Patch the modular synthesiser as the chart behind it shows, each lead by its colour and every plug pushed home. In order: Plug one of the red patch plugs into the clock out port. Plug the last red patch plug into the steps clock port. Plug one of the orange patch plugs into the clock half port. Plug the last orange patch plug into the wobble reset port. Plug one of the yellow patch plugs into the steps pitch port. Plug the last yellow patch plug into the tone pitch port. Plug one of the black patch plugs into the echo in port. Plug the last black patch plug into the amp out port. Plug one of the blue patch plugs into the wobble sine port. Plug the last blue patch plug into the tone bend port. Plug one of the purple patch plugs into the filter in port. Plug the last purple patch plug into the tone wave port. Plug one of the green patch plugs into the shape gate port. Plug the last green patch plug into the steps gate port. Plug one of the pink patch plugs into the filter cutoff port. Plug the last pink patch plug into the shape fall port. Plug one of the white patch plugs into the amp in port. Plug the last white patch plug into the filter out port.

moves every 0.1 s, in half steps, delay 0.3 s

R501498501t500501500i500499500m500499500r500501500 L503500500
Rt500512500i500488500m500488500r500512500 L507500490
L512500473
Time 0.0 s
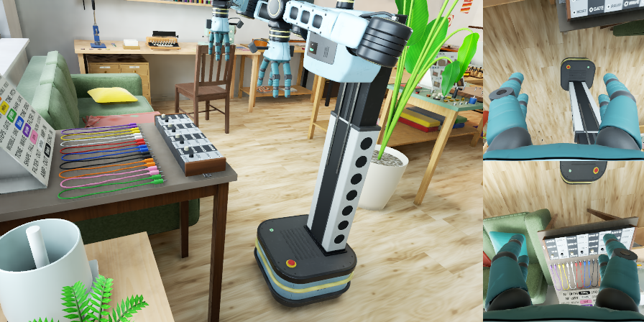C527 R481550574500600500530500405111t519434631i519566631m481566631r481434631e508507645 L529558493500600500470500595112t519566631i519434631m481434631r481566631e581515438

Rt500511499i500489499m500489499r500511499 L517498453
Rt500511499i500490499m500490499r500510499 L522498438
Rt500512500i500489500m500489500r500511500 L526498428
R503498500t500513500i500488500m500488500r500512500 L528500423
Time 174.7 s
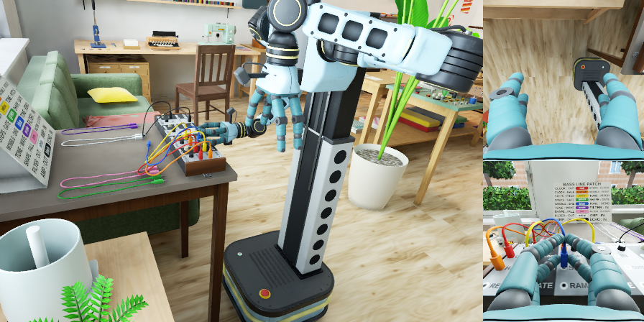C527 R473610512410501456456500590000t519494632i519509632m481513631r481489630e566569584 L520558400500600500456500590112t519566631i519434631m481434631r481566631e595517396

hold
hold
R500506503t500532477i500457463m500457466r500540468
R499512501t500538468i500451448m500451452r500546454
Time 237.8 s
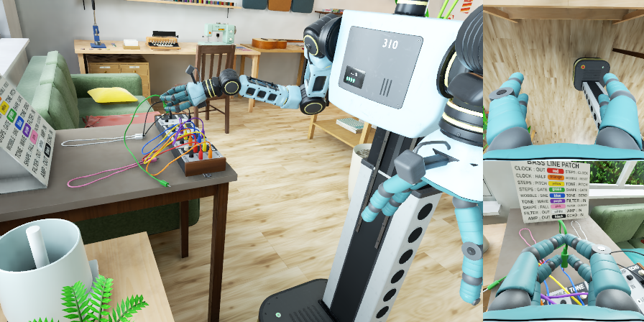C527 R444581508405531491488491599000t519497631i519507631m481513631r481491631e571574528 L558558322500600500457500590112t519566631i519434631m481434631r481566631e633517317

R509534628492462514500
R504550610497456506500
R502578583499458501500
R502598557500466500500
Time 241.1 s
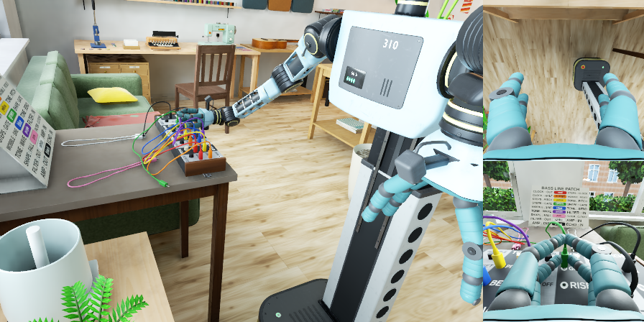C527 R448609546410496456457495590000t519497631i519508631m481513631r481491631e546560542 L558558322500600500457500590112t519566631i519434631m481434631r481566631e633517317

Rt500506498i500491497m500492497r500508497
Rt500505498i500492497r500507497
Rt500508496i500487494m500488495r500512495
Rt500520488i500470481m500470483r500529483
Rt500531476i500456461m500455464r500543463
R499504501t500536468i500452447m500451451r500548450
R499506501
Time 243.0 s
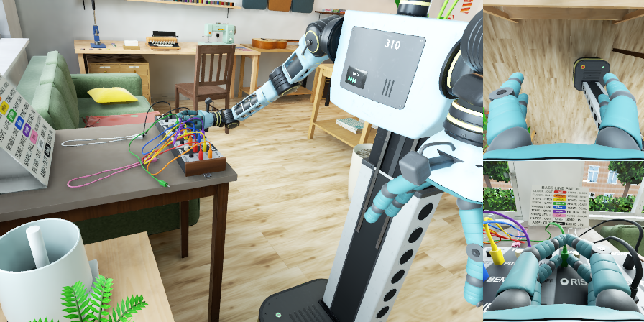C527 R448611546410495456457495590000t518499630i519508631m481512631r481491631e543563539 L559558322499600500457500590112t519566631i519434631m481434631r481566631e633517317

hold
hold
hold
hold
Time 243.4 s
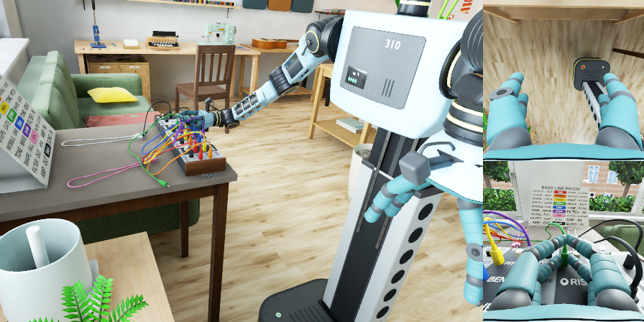C527 R448611546410495456457495590000t518499630i519508631m481512631r481491631e543563539 L559558322499600500457500590112t519566631i519434631m481434631r481566631e633517317

hold
hold
hold
hold
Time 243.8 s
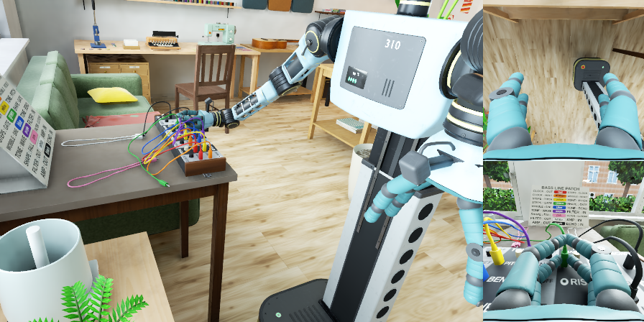C527 R448611546410495456457495590000t518499630i519508631m481512631r481491631e543563539 L559558322499600500457500590112t519566631i519434631m481434631r481566631e633517317

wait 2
R500514500t500532472i500453450m500452454r500546453
R500510500500500500500t500520484i500463470m500462472r500536472
R501506501t500499497i500489492m500487493r500511493
R503504503t500485501i500508499m500504500r500493500
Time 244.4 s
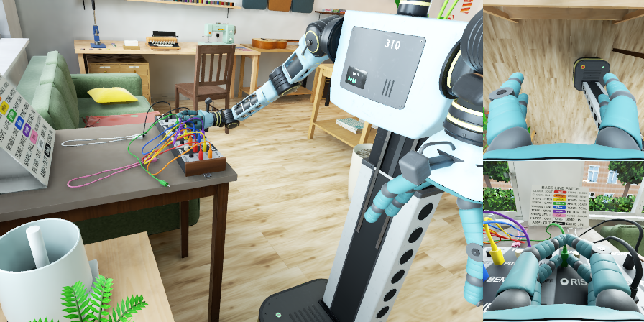C527 R448611546410495456457495590000t518499630i519508631m481512631r481491631e543563539 L559558322499600500457500590112t519566631i519434631m481434631r481566631e633517317

R503502503t500487502i500511500m500505500r500492500
R507496504m500505500r500492501
R514472508501500499500i500506501m500503500r500494501
R522446509501500499500m500501500r500495500
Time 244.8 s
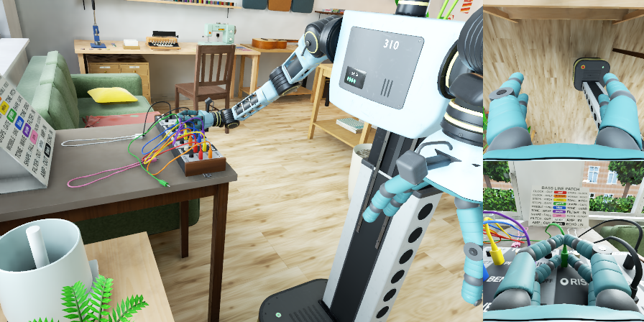C527 R448611546410495456457495590000t518493629i519507629m481513631r481489630e544562540 L558558322500600500457500590112t519566631i519434631m481434631r481566631e633517317

R520408499501504496500r500499500
R513386480498508490500r500501500
R508380445491514486500r500503500e601424542
R504390414484520482500r500502500
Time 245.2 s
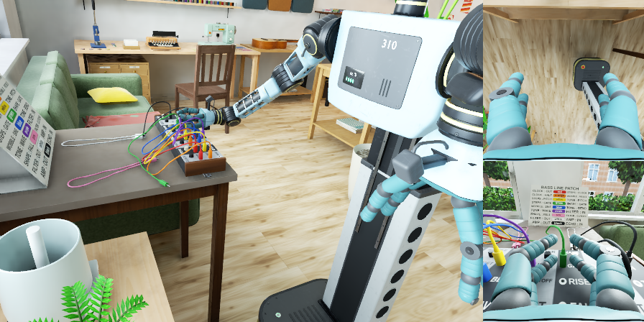C527 R449608548410497457457495590016t518484631i519517631m481517631r481481631e549559544 L558557322500600500457500590112t519566631i519434631m481434631r481566631e633517317

R502412390482524475500
R502436374485524467500
R502462363491520459500
R500476356497518453500
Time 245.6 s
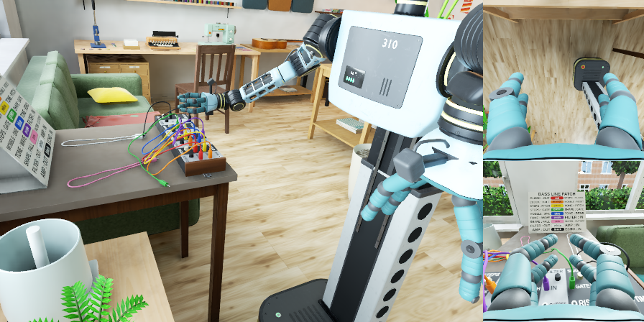C527 R451590541407502464464502593017t518484631i519517631m481517631r481483631e564546552 L558557322500600500457500590112t519566631i519434631m481434631r481566631e633517317

R500486353502516450500t500505499i500493498m500493498r500508498e497608429
R500490353502516448500t500501500i500498500m500498500r500502500
R499498354497520448500t500507498i500490497m500490497r500510497
R498504359490526447500t500498500i500501501m500501501r500498501
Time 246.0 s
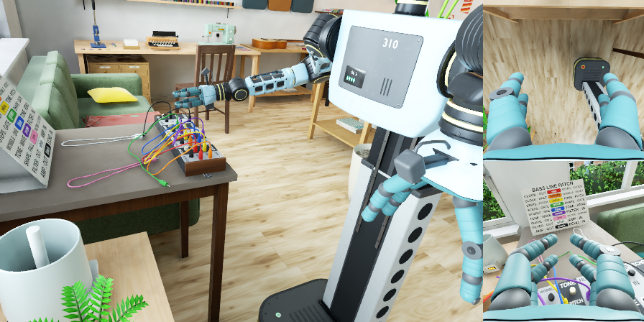C527 R450582520405521476479514597017t518484631i519517631m481517631r481483631e576554546 L558557322500600500457500590112t519566631i519434631m481434631r481566631e633517317

R496514363481532444500e371574413
R495522370475536439500e361556406
R496532384474536434500t500499501e362538399
R496540398475536433500e371524391
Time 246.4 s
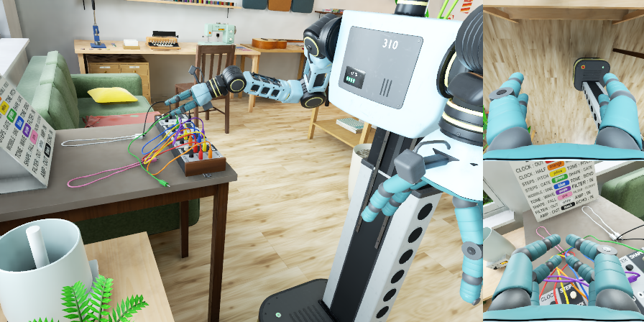C527 R450583495413548486495520598006t518488630i519511629m481511629r481490630e566572532 L558557322500600500457500590112t519566631i519434631m481434631r481566631e633517317

R496550417482532431500
R496558434488530431500
R495562449493526431500
R496564461499524431500
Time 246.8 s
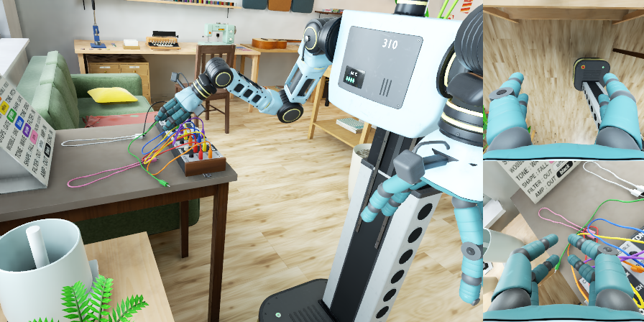C527 R449588474433574494525530592013t518485631i519514631m481514631r481485631e544580516 L558558322500600500457500590112t519566631i519434631m481434631r481566631e633517317

R495562468502522431500
R495558473503520435500
R498552476501514452500
R501546479502508472500
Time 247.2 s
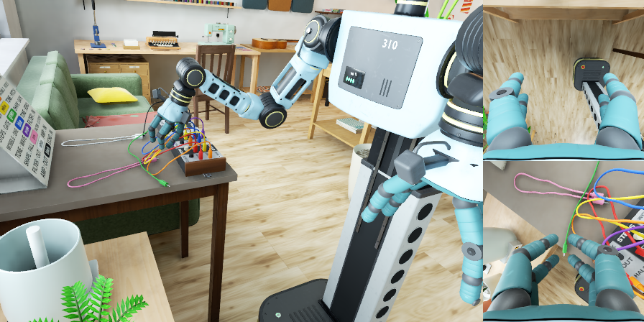C527 R449599464467594498550519584013t518485631i519514631m481514631r481485631e528579499 L558558322500600500457500590112t519566631i519434631m481434631r481566631e633517317

R504532487
R503516494
hold
hold
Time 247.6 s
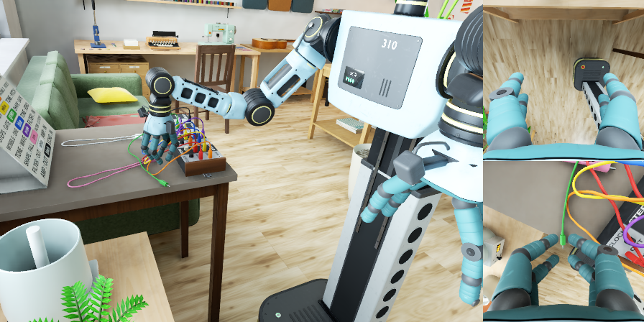C527 R449609460498600501561501579013t518485631i519514631m481514631r481485631e518573489 L558558322500600500457500590112t519566631i519434631m481434631r481566631e633517317

hold
R496520504499498501500
R492540509
R489556512499496501500
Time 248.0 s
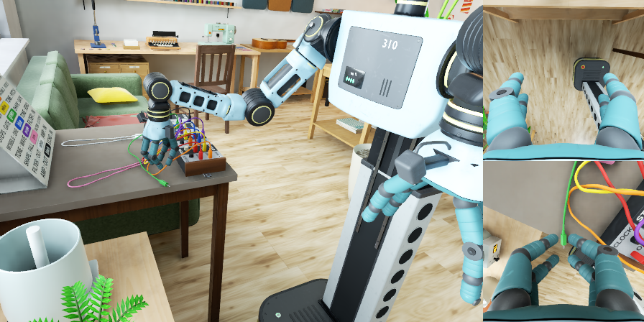C527 R449611459499600502561499579013t518485631i519514631m481514631r481485631e518573488 L558558322500600500457500590112t519566631i519434631m481434631r481566631e633517317

R489560512499496501500e499498507
R493556507
R496550504
R500544503
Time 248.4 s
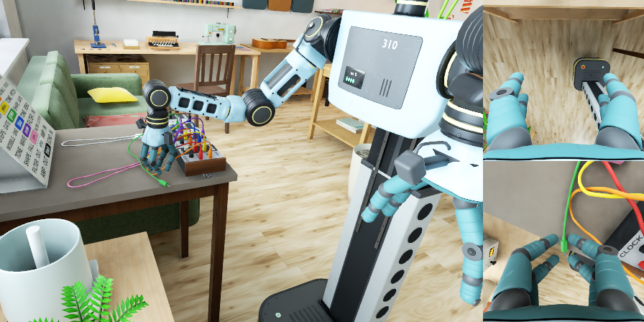C527 R447617460499600501560500580013t518485631i519514631m481514631r481485631e518573488 L558558322500600500457500590112t519566631i519434631m481434631r481566631e633517317

R501538501t500506500i500496500m500495500r500505500
R501526501
R501516501t500506500i500495500r500505500
Rt500506500i500495500m500501500r500501500
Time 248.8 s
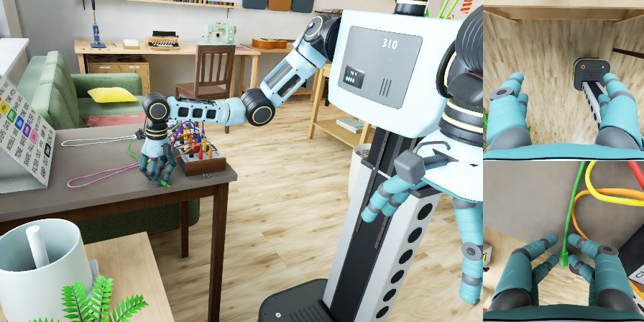C527 R446626460498600501559500581013t518485631i519514631m481514631r481485631e518573488 L558558322500600500457500590112t519566631i519434631m481434631r481566631e633517317

Rt500506500i500495500m500501500
Rt500506500i500495500
Rt500507499i500494500
Rt500503499i500497499m500498500r500502500
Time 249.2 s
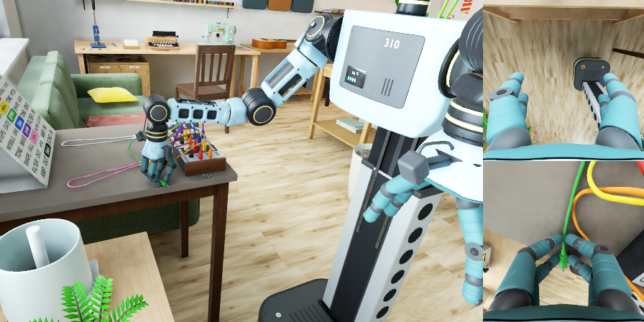C527 R446627460498600500559501581001t518493632i519510631m481514631r481487631e518573488 L559558322500600500457500590112t519566631i519434631m481434631r481566631e633517317

Rt500511494i500484492m500486494r500514494
R502518504500500497500t500519489i500473485m500475488r500525487
R502514504t500524486i500467479m500469482r500531481
R504506504t500523486
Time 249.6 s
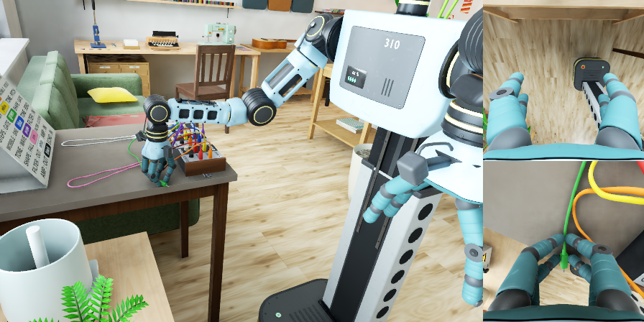C527 R446627460497600501559501581000t518494632i519510632m481515631r481488631e518573488 L559558322500600500457500590112t519566631i519434631m481434631r481566631e633517317

R504494504
R504474504m500471483
R503456503
R503456503
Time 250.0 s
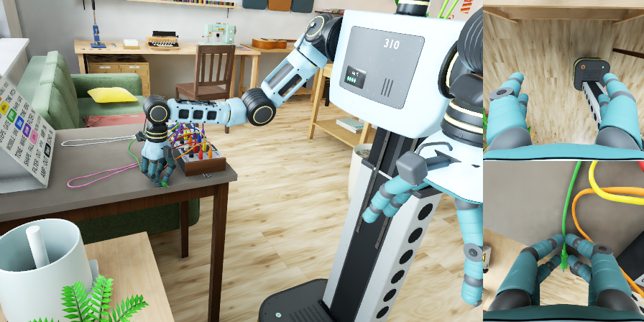C527 R446627460498600501559501581000t518495631i519509631m481512630r481490630e518573488 L558558322500600500457500590112t519566631i519434631m481434631r481566631e633517317

hold
hold
hold
hold
